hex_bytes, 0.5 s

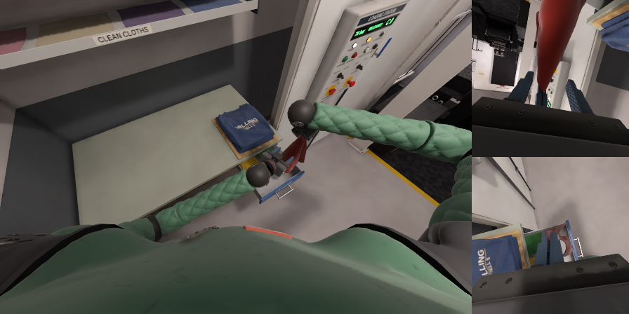R 313 559 463, 44 86 25, 50 0 -87, 2. L 220 602 384, 67 34 66, -70 0 72, 60. Base. Head 0 58. Camera 1665, 0 85 52, 100 0 0

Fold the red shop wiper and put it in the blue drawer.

8047FE80C7F787E812F907957E283A7C97BD7DB752800800800800800
